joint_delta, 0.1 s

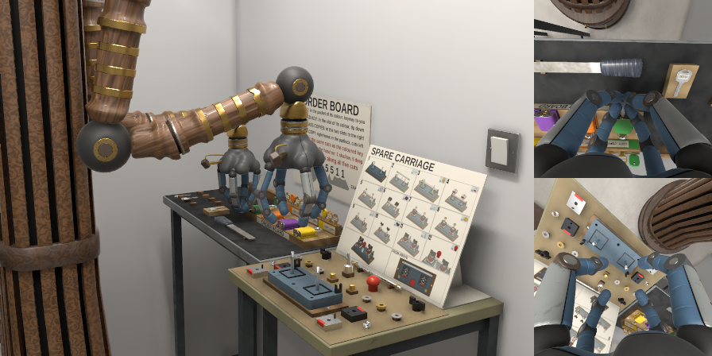R joints 13 -18 -1 130 0 -111 -97, 374 -304 184, 0 0 -100, 10 100 0, 78, tips 0 -49 179, 49 0 179, 0 48 179, -48 0 179. L joints -3 -5 4 99 1 -93 -45, 506 243 51, 2 -2 -100, -71 70 -3, 10, tips 0 13 180, 15 0 179, 0 -16 180, -17 0 180. Torso joints 679. Base. Camera -354 -1538 598, 46 86 -23, 88 -47 0

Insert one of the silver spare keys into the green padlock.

R500500500500500500500501t500500500i500500500m500500500r500500500 L500503500498500500500490t500495497i494500497m500509495r508500496 B500500500
